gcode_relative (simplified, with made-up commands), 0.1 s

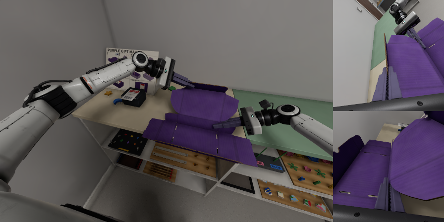R 569 -122 906, 1 86 -51, 100 -2 -1, 2. L 652 30 1064, 34 -83 -45, -78 2 -62, 2. Base. Head 15 42. Camera 150 22 1331, 72 19 -67, 26 -97 0

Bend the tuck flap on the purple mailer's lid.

T1 G91 G1 X0.0 Y0.0 Z0.0 A0.0 B0.0 C0.0 S0.3
T2 G91 G1 X-1.9 Y0.4 Z-0.7 A-0.3 B-2.9 C0.2 S1.5
